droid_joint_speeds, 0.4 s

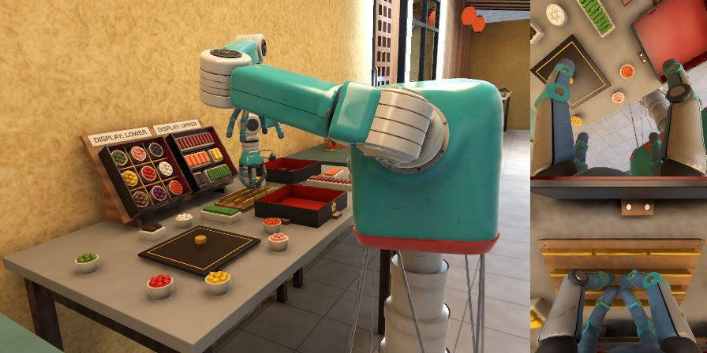R joints 81 56 -82 81 94 -78 8, 544 -295 835, 0 -1 -100, 84 55 0, 12, tips 0 -15 120, 10 0 119, 0 10 119, -10 0 119. L joints 107 20 -62 77 -78 103 -8, 417 -40 1052, 0 0 -100, 0 -100 0, 126, tips 0 73 123, 73 0 123, 0 -73 123, -73 0 123. Torso joints 372. Base. Camera 12 892 1188, 37 -90 -24, -93 -37 -4

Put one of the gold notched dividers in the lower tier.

[0.00, 0.00, 0.00, 0.01, 0.00, 0.00, 0.01, 0.81, 0.000, -0.033, 0.022, 0.057, 0.000, 0.031, 0.000, 0.057, 0.031, -0.056, 0.000, 0.031, 0.00, 0.00, 0.00, 0.00, 0.00, 0.00, 0.00, 0.00, 0.000, 0.000, 0.000, 0.000, 0.000, 0.000, 0.000, 0.000, 0.000, 0.000, 0.000, 0.000, 0.000, 0.000, 0.000, 0.000]
